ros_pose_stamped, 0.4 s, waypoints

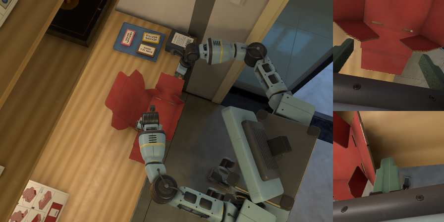R 605 -285 81, 17 36 -92, 14 -93 -34, 0. L 570 69 120, 0 0 -100, -99 -15 0, 110. Base. Camera 392 440 1591, 10 -33 -94, -88 -47 7
right_pose: {position: {x: 0.6046, y: -0.2851, z: 0.0812}, orientation: {x: -0.977, y: -0.053, z: -0.099, w: 0.180}}
right_gripper: {position: 0.0000}
left_pose: {position: {x: 0.5699, y: 0.0691, z: 0.1200}, orientation: {x: -0.759, y: 0.651, z: -0.002, w: 0.001}}
left_gripper: {position: 0.1097}
base: {forward: 0.0000, left: 0.0000, turn_left: 0.000}

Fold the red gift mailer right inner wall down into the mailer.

right_pose: {position: {x: 0.6047, y: -0.2853, z: 0.0809}, orientation: {x: -0.977, y: -0.053, z: -0.098, w: 0.180}}
left_pose: {position: {x: 0.5694, y: 0.0693, z: 0.0951}, orientation: {x: -0.758, y: 0.652, z: -0.011, w: 0.012}}
left_gripper: {position: 0.1050}
base: {forward: -0.0001, left: 0.0000, turn_left: 0.000}
